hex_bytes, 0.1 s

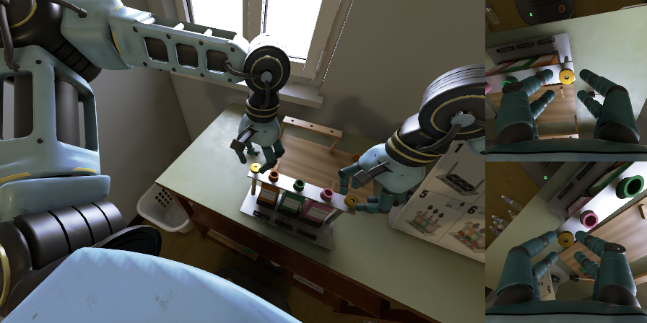R 254 325 174, 0 100 0, -43 0 90, 25, tips 19 -21 131, 19 21 131, -19 21 131, -19 -21 131. L 36 319 271, 0 100 0, -82 0 57, 37, tips 19 27 132, 19 -26 131, -19 -26 131, -19 26 131. Base. Camera 508, 0 77 64, 100 0 0

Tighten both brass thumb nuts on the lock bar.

800800800800800800C5B800800800800800800800800800800800800802804806800800800AAE800800800800800800800800800800800800800800800
